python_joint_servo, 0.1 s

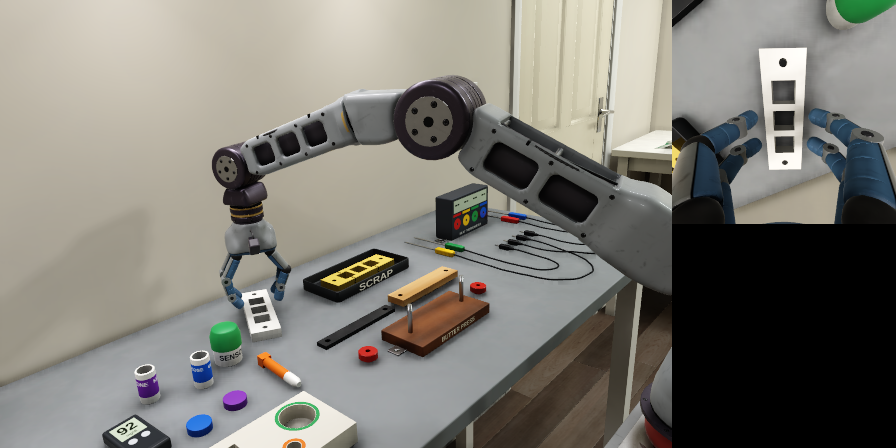R joints -17 53 55 0 72 -45, 999 213 51, 0 0 -100, 47 88 0, 56, tips 18 -36 146, 18 36 146, -18 35 146, -18 -35 146. Torso joints 362. Base. Camera 189 740 483, 70 -64 -30, -69 -72 -7
arm.servo_j([-0.295, 0.930, 0.964, 0.003, 1.250, -0.789])
arm.gripper.move(0.056)
arm.move_thumb(0.018, -0.036, 0.146)
arm.move_index(0.018, 0.036, 0.146)
arm.move_middle(-0.018, 0.035, 0.146)
arm.move_ring(-0.018, -0.035, 0.146)
torso.move(0.362)
base.move(0.000, 0.000, 0.000)

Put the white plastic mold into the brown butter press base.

arm.servo_j([-0.295, 0.942, 0.994, 0.003, 1.208, -0.784])
arm.gripper.move(0.064)
arm.move_thumb(0.018, -0.040, 0.147)
arm.move_index(0.018, 0.040, 0.147)
arm.move_middle(-0.018, 0.039, 0.146)
arm.move_ring(-0.018, -0.040, 0.147)
